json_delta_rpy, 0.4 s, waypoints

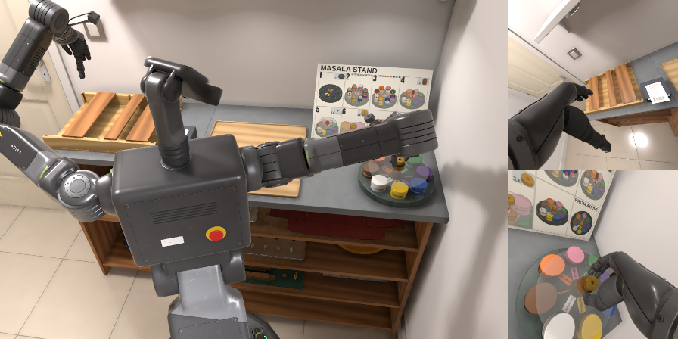R 233 -709 105, -1 0 -100, 49 -87 0, 37, tips 14 20 124, 24 73 125, 6 73 125, -10 40 65, -21 39 59. L 492 241 466, 1 0 -100, -100 2 -1, 96, tips 15 12 123, 21 -106 124, 4 -106 125, -13 -107 122, -28 -104 102. Base. Camera -759 -54 1053, 74 -12 -66, -20 -98 -5

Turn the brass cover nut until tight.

{"right": {"position": {"x": -0.3, "y": -2.4, "z": 0.8}, "rotation": {"roll": 0.2, "pitch": -0.3, "yaw": 26.4}, "thumb": {"thumb_x": 0.0, "thumb_y": -0.4, "thumb_z": 0.0}, "index": {"index_x": 0.1, "index_y": -0.8, "index_z": 0.0}, "middle": {"middle_x": 0.0, "middle_y": 0.4, "middle_z": 0.0}, "ring": {"ring_x": -0.1, "ring_y": -0.3, "ring_z": 0.6}, "little": {"little_x": 0.2, "little_y": 0.1, "little_z": 1.2}}, "left": {"position": {"x": 0.5, "y": 0.1, "z": -0.1}}, "base": {"forward": -0.1, "left": 0.0, "turn_left": 0.0}}
